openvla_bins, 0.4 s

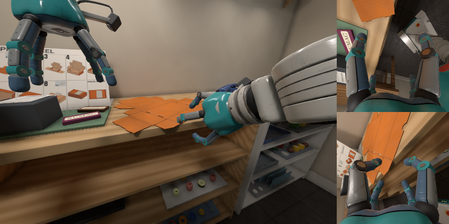R 70 22 300, -39 23 89, 6 97 -22, 65, tips 0 -39 123, 39 0 123, 0 39 123, -39 0 123. L -174 -59 205, 0 94 33, 100 3 -8, 126, tips 0 73 123, 73 0 123, 0 -73 123, -73 0 123. Base. Camera 160, 0 -94 -33

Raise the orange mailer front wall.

113 141 131 210 112 65 74 128 138 126 112 128 124 128 112 124 144 128 124 128 128 128 128 128 128 255 128 128 128 128 128 128 128 128 128 128 128 128 128 128 128
